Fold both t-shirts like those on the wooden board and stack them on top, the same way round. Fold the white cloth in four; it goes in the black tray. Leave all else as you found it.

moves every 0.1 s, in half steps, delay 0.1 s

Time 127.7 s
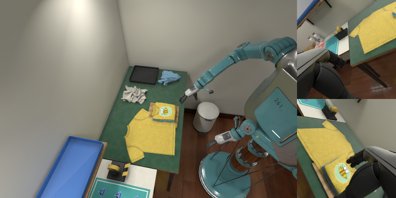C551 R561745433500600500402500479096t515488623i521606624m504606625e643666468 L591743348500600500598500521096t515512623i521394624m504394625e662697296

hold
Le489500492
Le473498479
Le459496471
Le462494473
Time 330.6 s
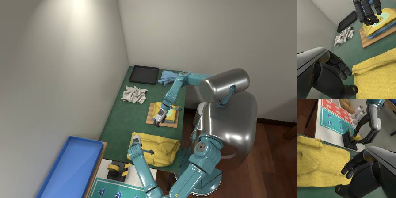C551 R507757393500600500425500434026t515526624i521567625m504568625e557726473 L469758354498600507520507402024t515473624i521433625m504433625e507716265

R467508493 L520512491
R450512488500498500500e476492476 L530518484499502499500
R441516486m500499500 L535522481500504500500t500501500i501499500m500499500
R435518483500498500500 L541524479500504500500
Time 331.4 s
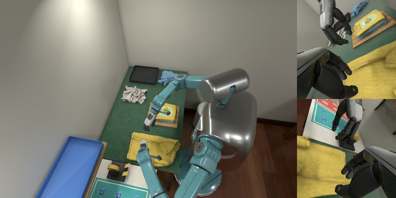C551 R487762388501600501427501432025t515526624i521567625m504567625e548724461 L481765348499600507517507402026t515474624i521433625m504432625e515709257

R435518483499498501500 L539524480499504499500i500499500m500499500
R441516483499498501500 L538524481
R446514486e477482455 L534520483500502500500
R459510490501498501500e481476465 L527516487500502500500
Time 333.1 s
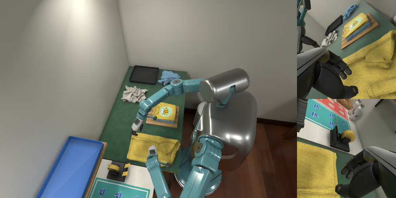C551 R467768383500600501429501430024t515527624i521566625m504567625e539720445 L494772343499600507513507401028t515474624i522432625m504431625e520703252

R503500520500504500500 L496500516500504500500 B499501509
R504500524500504500500 L497500517500504500500 B500501510
R504500524500504500500 L499500521500504500500 B500501511
R503500525500506500500 L497500523500506500500 B500501513
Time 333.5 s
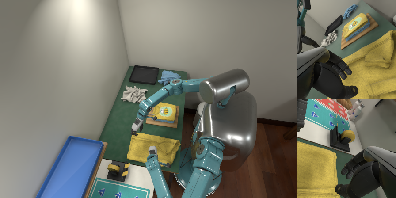C551 R467768383500600501429500430024t515527624i521566625m504567625e538720447 L494772342499600507513507401028t515474624i522432625m504431625e522707251

R506500528500506500500 L496500524500506500500 B499501514
R504500533500506500500 L494500525500506500500 B499502515
R506500534500506500500 L496500530500506500500 B500502516
R504500535500508500500 L496500530500506500500 B500502517
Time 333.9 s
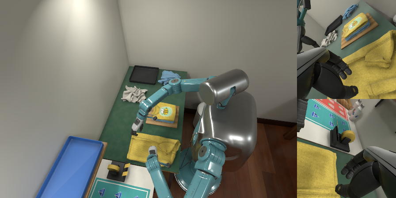C551 R467768383500600501429500430024t515527624i521566625m504567625e537721449 L494773342499600507513507401028t515474624i522432625m504431625e524713250

R506502540500508500500 L495502531500508500500 B499502517
R509500540499508499500 L496500533500508500500 B499502518
R507500541501508499500 L497500534500508500500 B499502519
R506502542501508499500e513494535 L495500534500508500500e476522527 B499502520
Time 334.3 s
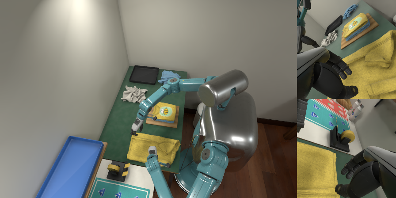C551 R467768383500600500429500430024t515527624i521566625m504567625e535722451 L494773342500600507513507401028t515474624i522432625m504431625e525720250

R506500545500508500500 L493500535500508500500 B500502521
R507500547500508500500 L495498540500508500500 B500502522
R509500548500508500500 L493500541500510500500 B499502522
R509500548500510500500 L495500540500510500500 B499502523
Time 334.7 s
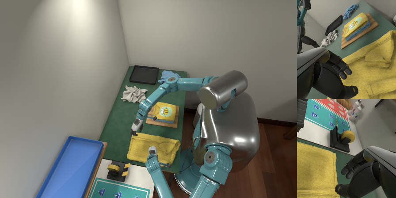C551 R467768383500600501429500430024t515527624i521566625m504567625e532721453 L494772342500600507514507401028t515474624i522432625m504431625e527725251

R509500548500510500500 L495500540501510501500 B499503523
R507500549500510500500 L495500542501510501500 B499503523
R507500552499510499500 L493500541500510500500 B499503524
R509500554500510500500 L495500542500510500500 B499502524
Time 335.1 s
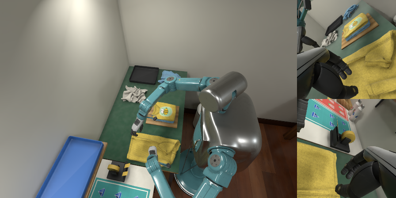C551 R467768382500600501429500430024t515527624i521566625m504567625e529722456 L494773342499600507513507401028t515474624i522432625m504431625e529730252

R507500552500510500500 L493500544500510500500 B499502524
R509500551501510499500 L495500545500510500500 B499502525
R509500551501510499500 L495500542500510500500 B500503525
R509500551500510500500e523492539 L495500542500510500500 B500503524
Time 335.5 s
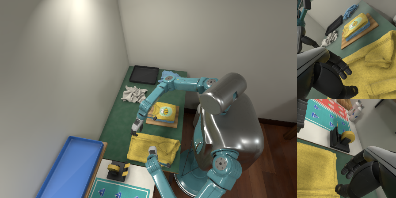C551 R467768382500600501429500430024t515527624i521566625m504567625e527722457 L494773342500600507514507401028t515474624i522432625m504431625e531734254

R507500552500510500500 L492498542500510500500 B499503524
R509500554500510500500 L493500544500510500500 B499502524
R510500552500510500500 L495500542500510500500 B499502524
R507500552500510500500 L495500542499510501500 B499503524
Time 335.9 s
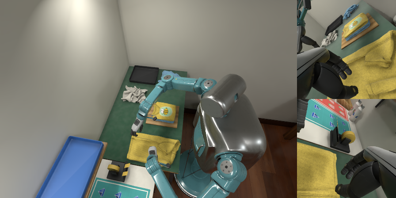C551 R467768382500600501429500430024t515527624i521566625m504567625e525721459 L494772342500600507514507401028t515474624i522432625m504431625e533736256

R507500549499510499500 L495500540500510503500 B499503523
R507500547500510500500 L495500540501508501500 B499502523
R507500547501508499500 L495500540501508499500 B499502522
R507500547501508499500 L495500540500510500500 B499502522
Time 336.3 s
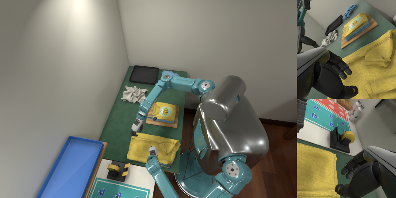C551 R467768382500600500429500430024t515527624i521566625m504567625e523720460 L494773341499600507514507401028t515474624i522432625m504431625e536737257

R507500547500508500500 L495500537500510500500 B500502521
R507500544500510500500 L495500537500508500500 B500502520
R506500542500508500500 L493500535500508500500 B499503520
R506500540500508500500 L495500531500508500500 B499502519
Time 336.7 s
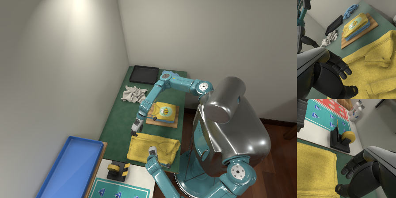C551 R467768382500600500429500430024t515527624i521566625m504567625e522719461 L494773342500600507514507401028t515474624i522432625m504431625e538738259

R507500538500508500500 L496498530500506500500 B499502518
R504502538500508500500 L496500533500506500500 B500502517
R504500535500506500500 L496500530500506500500 B500502516
R503500531500506500500 L496500524500506500500 B500501515
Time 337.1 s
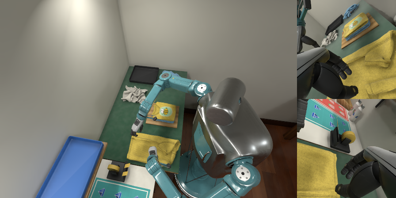C551 R467768382500600500429500430024t515527624i521566625m504567625e521718461 L494773341500600507514507401028t515474624i522432625m504431625e540738261

R504500530500506500500e516486521 L496500524500506500500 B499501514
R506500528 L496500524500506500500 B499502513
R504500527500504500500 L496500521501506501500 B499502512
R503500523501504499500 L497500517501504501500 B500501511
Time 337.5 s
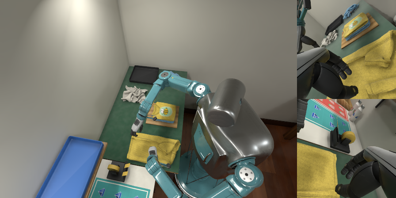C551 R467768382500600500429500429024t515527624i521566625m504567625e520715462 L494773341500600507514507401028t515474624i522432625m504431625e542738262

R503500520501504499500 L497500517500504500500 B500501509
R503500517500504500500 L497500514 B500501508
R503500514500504500500 L499498513500502500500 B500501507
R503500511 L499500510500502500500 B500500506
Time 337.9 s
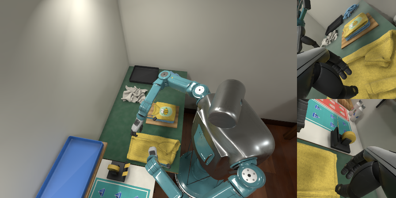C551 R467768382500600501429500429024t515527624i521566625m504567625e519714462 L494773341500600507514507401028t515474624i522432625m504431625e543737263

R501502510500502500500 L499500507 B500500504
R500502508 L500500506 B500500503
hold
hold
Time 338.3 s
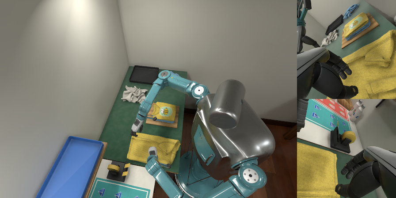C551 R467768382500600501429500429024t515527624i521566625m504567625e519714462 L494773341500600507515507401028t515474624i522432625m504431625e543737263

L499500501
hold
hold
hold
L516500504500502500500
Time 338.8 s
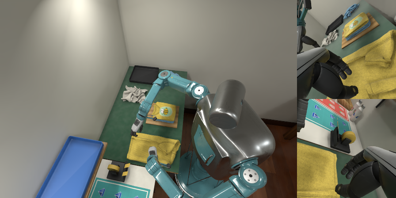C551 R467768382500600501429500429024t515527624i521566625m504567625e519714462 L494773341500600507515507401028t515474624i522432625m504431625e543737263

L533502510
L548506514497504500500
L555510518497506500500
L558514518497506500500
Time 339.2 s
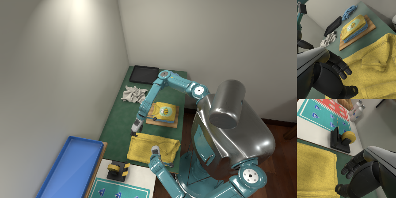C551 R467768382500600501429500429024t515527624i521566625m504567625e519714462 L500773343500600506513506401028t515474624i522432625m504431625e545739262

L557518517497506500500
L552520515497506500500
L548522514499506499500
L544526512499506499500
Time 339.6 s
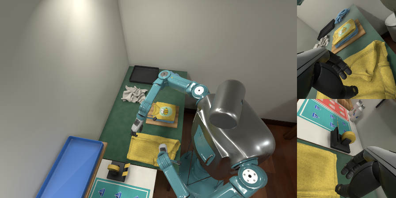C551 R467768382500600501429500429024t515527624i521566625m504567625e519714462 L511776347499600504508504400028t515474624i522432625m504431625e548742261

L540528511497506500500
L538530510497506500500
L534532508497504500500
L531538505499506499500
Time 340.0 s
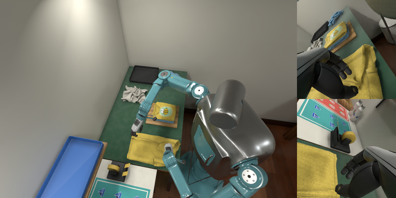C551 R467768382500600501429500429024t515527624i521566625m504567625e519714462 L520782349500600503504503400028t515474624i522432625m504431625e551746262

L527542504500506500500
L520544503500506500500
L513542501
L508534500500502500500
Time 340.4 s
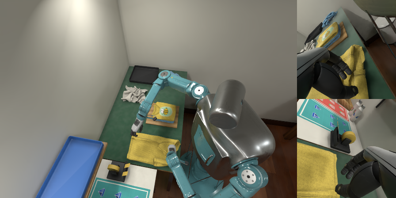C551 R467768382500600501429500429024t515527624i521566625m504567625e519714462 L526791350500600502500502400028t515474624i522432625m504431625e555749262

L504524499
L501514499
hold
hold
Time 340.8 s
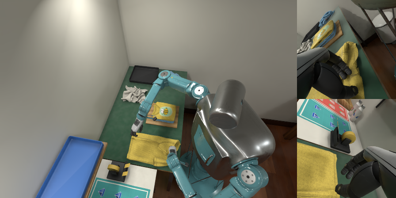C551 R467768382500600501429500429024t515527624i521566625m504567625e519714462 L527796350500600502500502400028t515474624i522432625m504431625e557751262

L500500500
hold
Li499500500
hold
L501500499i499501500
L506500497500502500500
L510500496
L516500493500502500500i501500500
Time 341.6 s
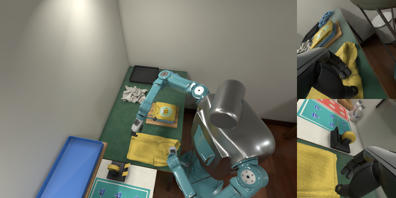C551 R467768382500600501429500429024t515527624i521566625m504567625e519714462 L527796350500600502499502400027t515474624i520432625m504431625e557751262

L518500493500504500500
L518500493
L518500493500504500500
L517500491
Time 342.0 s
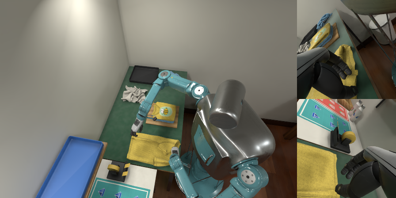C551 R467768382500600501429500429024t515527624i521566625m504567625e519714462 L531796348500600502497502400027t515474624i521432625m504431625e559751260

L518500490499504499500
L517500491499504499500
L518498493500504500500
L516500493
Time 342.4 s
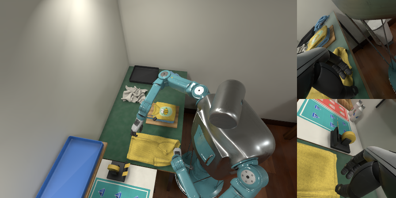C551 R467768382500600501429500429024t515527624i521566625m504567625e519714462 L535796346500600501494501400027t515474624i521432625m504431625e561751258

L514500494500502500500
L510500496
L506500497500502500500
hold
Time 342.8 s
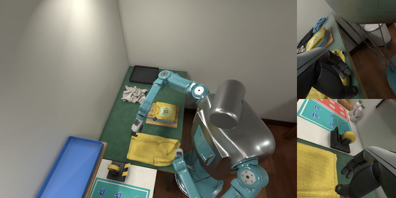C551 R467768382500600501429500429024t515527624i521566625m504567625e519714462 L537796345500600502493502400027t515474624i521432625m504431625e562751256

hold
hold
R496502490500496500500 L501484499
R493504479500492500500 L503468497
R487506468500488500500 L503456494500498500500
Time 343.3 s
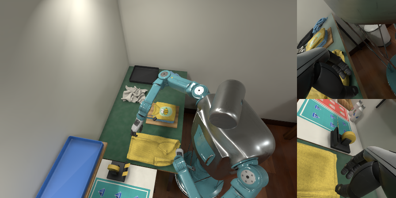C551 R466768381500600501430500429024t515527624i521566625m504567625e519714461 L538795345500600502492502400027t515474624i521432625m504431625e562751256

R484508462500486500500 L497452492500494500500
R481508459499488501500 L486452489499486499500
R480510461499488501500 L474454486499478499500
R481510462500488500500 L460458480499476499500m500501500
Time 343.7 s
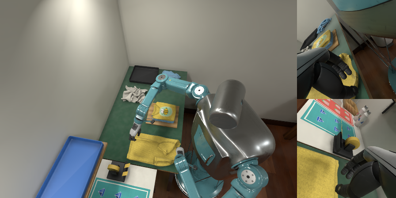C551 R463770373500600500437500423024t515527624i521566625m504567625e514717455 L537785343500600501497501400028t515474624i521432625m504431625e560748254

R481510462500488500500m500499500 L449462480500476500500m500499500
R480510463500490500500 L442466482500476500500m500501500
R480512466500490500500 L439472485499474501500
R481512468500488500500 L442480490497474500500
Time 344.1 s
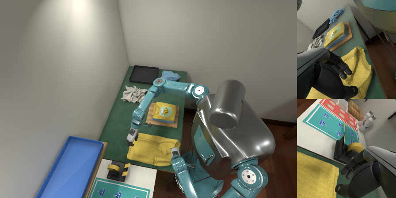C551 R459772365500600500443500418024t515527624i521566625m504566625e509719448 L527777339500600501515501401028t515474624i521432625m504431625e558745252

R483514466500488500500 L445488496499476499500
R483514469499490501500t500501500i500499500 L449494503500476500500
R484514470499490501500 L453498507499474501500
R486516472500488500500 L455500509499474501500
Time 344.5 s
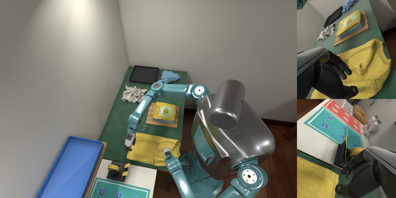C551 R456775358500600500450500413024t515527624i521566625m504566625e505721440 L515774338501600500532500405027t515474624i521432625m504432625e554743254

R486518472500488500500 L455502509501476501500
R487518476500490500500 L456504510501478501500
R489516480500490500500 L462506507500480500500
R491512486500492500500 L470504507499484501500
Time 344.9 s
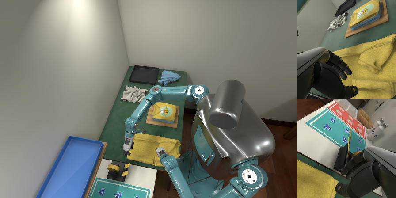C551 R453778353500600500458500409022t515528624i521565625m504566625e503723433 L506774340501600500549500413027t515474624i521432625m504432625e551744258

R493510490 L479504504499488501500
R496506496500498503500 L489502503
hold
R500500500500500500500 L500500500501500501500
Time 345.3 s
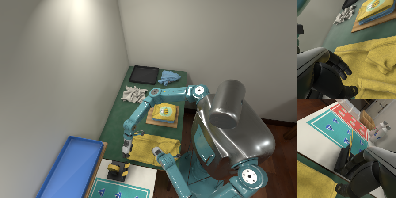C551 R451780350500600500462500408022t515528624i521565625m504566625e502724429 L501775341501600499556499417027t515474624i521432625m504432625e550744261

hold
hold
R500502497 L500504500500492500500
R499506496500498500500 L500508500500484500500
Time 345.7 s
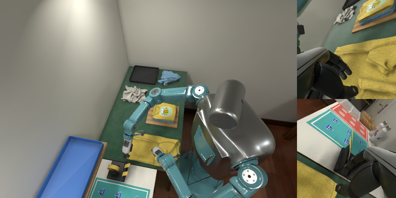C551 R451780350500600500462500408022t515528624i521565625m504566625e502724429 L501775341500600500556500417027t515474624i521432625m504432625e550744261

R499510493501496499500 L499516501500476500500
R499514493501496499500 L499520501500472500500
R499516493501496499500 L500524503500470500500
R499518493501496501500 L501524501500468500500
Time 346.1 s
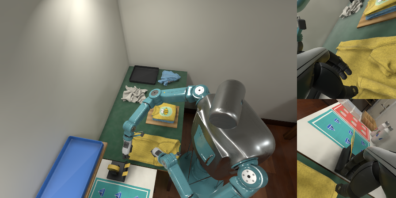C551 R451782349501600501463501407022t515528624i521565625m504566625e502725427 L501778341500600500569500427027t515474624i521432625m504432625e552747263

R497518494501496501500 L501526501500468500500
R499520496501496499500 L500528503500468500500
R499522496501496499500 L500528503500468500500e514520517
R499522496503496500500 L500528503500468500500
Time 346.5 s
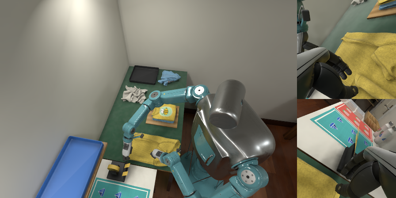C551 R451786348501600502466502406022t515528624i521565625m504566625e502727424 L501784342501600500583500445027t515474624i521432625m504432625e556752266

R499524496 L501530501500472500500
R499526496501498499500 L500534500499478501500
R501532496 L499534499499486501500
R503532494i501501500 L500532500
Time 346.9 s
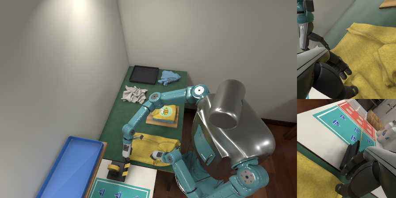C551 R450790348501600502468503405021t515528624i521565625m504563625e502728422 L501790342500600500593500463027t515474624i521432625m504432625e559756270

R504526493i500501500m500505501 L500520500
R507516490504498499500m501506501 L500508497
Rm501506501
hold
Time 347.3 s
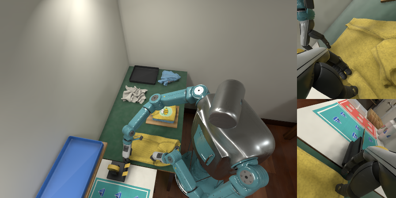C551 R449794348501600502467502406022t515528624i521566625m503564625e503730421 L501794342500600500594500465027t515474624i521432625m504432625e561758271

hold
R506502494i500499500
Rm501502500
L500500500
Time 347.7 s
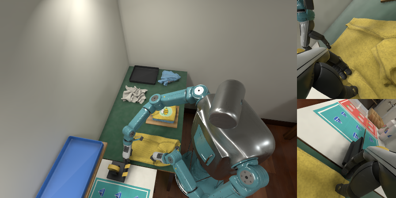C551 R450795348501600503467503406023t515528624i521566625m504567625e503730420 L501794342500600500594500465027t515474624i521432625m504432625e561758271

R504502496m502501500 L500502500
R504504496m501500500 L500504500
L500506500
R507506496 L500508500
Rm501499500 L500508500
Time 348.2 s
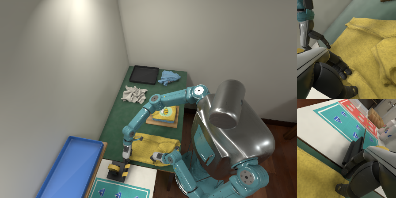C551 R449795348501600503467503406023t515528624i521565625m504567625e503730420 L501795342500600500594500465027t515474624i521432625m504432625e561758271

R506506497 L500506500
R506506497 L501506499
L501506499t500499500
R506508497m501499500 L501506499
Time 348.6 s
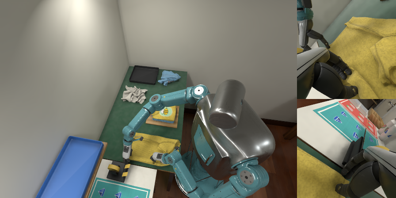C551 R449795348501600503467503406023t515528624i521565625m504566625e503730420 L501796342500600500594500465027t515474624i521432625m504433625e561758271

L500506500i500501500
hold
Lm500500501
Rm500499500 L501506499
hold
Rm500498500
R507504499 Lt501499500m500499500
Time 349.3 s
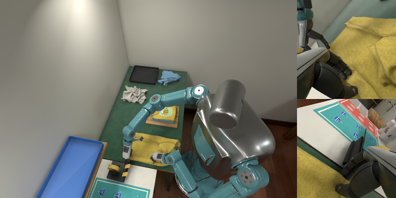C551 R449795348501600503467503406022t515528624i521565625m504566625e503731420 L501796342500600500594500465026t515474624i521433625m504433625e562758271

R513504501499496501500 Li499500500
R517504506497496503500m501499500
R521504507496494501500
R521502504496494501500
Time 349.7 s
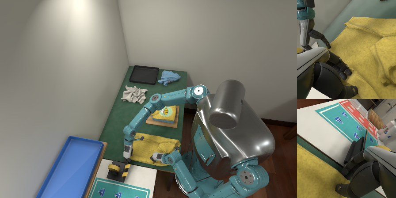C551 R451796349501600501468501405021t515528624i521565625m504564625e503731422 L501796342500600500594500465026t515474624i521433625m504433625e562758271

R510498501m501501500 Li500500501m500499501
R504500501m500501500 Lm500499501
hold
Rm499501500 Li501500500
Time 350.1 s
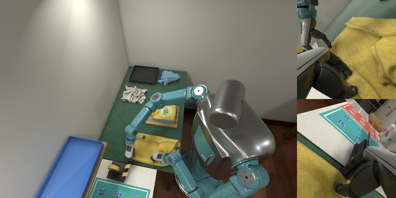C551 R454796349500600499470499405022t515528624i521565625m505565625e505732425 L501796342500600500594500465026t515474624i520433626m504432625e562758271

R499500501499500501500
hold
R500502500500500500500
Li500499499
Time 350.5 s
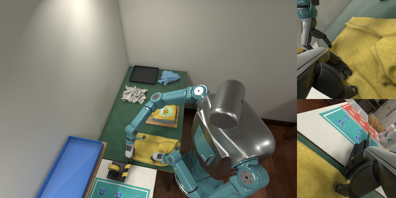C551 R453796349499600499470499405022t515528624i521565625m504565625e505732425 L501796342500600500594500465026t515474624i521433626m504433625e562758271

hold
R497502500
R499504499
R500506500
